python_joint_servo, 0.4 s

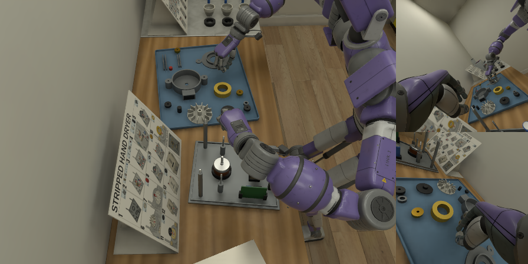R joints 116 82 -107 119 70 -36 15, 459 -283 56, 1 0 -100, 86 50 0, 8, tips 16 35 124, 24 58 125, 6 58 125, -10 42 57. L joints 62 67 -20 106 128 -59 -53, 481 201 253, 20 -54 -82, -28 77 -57, 12, tips 15 -33 125, 23 -60 126, 6 -61 125, -10 -40 66. Torso joints 393. Base. Camera 565 851 1027, 1 -63 -78, -100 1 -1
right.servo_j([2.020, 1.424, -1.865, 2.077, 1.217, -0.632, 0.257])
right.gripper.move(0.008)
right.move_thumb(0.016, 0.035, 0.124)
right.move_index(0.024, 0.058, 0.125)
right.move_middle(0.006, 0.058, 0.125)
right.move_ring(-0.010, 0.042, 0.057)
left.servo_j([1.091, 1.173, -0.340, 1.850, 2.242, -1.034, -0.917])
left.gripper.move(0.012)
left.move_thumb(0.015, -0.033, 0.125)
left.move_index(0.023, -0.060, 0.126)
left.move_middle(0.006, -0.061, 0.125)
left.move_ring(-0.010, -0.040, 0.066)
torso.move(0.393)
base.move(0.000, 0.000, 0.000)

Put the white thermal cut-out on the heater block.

right.servo_j([2.103, 1.211, -1.850, 2.302, 0.967, -0.854, 0.758])
right.gripper.move(0.000)
right.move_thumb(0.016, 0.044, 0.121)
right.move_index(0.023, 0.054, 0.123)
right.move_middle(0.006, 0.053, 0.123)
right.move_ring(-0.010, 0.043, 0.056)
left.servo_j([1.093, 1.173, -0.340, 1.850, 2.242, -1.035, -0.915])
left.move_thumb(0.015, -0.033, 0.124)
left.move_index(0.023, -0.060, 0.125)
